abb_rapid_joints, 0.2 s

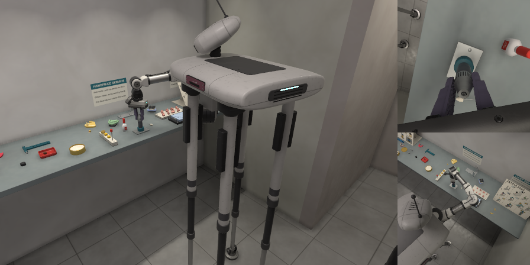R joints 27 108 -89 109 108 -85 127, 647 224 944, -1 0 -100, 72 70 0, 27. Torso joints 595. Base. Camera -812 691 1595, 76 -47 -45, -52 -85 1
MoveAbsJ [27.4,107.8,-88.9,109.1,107.6,-85.2,127.1], vmax, fine, tool0;
g_MoveTo 26.7;
Set_torso [595.5];
Set_base [0.0,0.0,0.0];

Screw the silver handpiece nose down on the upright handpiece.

MoveAbsJ [27.0,109.4,-90.3,108.8,108.8,-84.1,149.9], vmax, fine, tool0;
g_MoveTo 0.1;
Set_base [0.0,-0.2,0.0];
